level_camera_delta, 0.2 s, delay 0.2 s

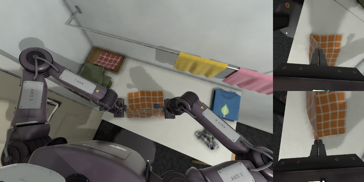R 111 803 136, -15 98 9, 2 -9 100, 2. L -155 795 145, 10 99 9, 2 -9 100, 2. Base. Camera 988, -8 94 32, 100 9 0

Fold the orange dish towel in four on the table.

R501516549494500500498 L501518550494500500498 B500500500
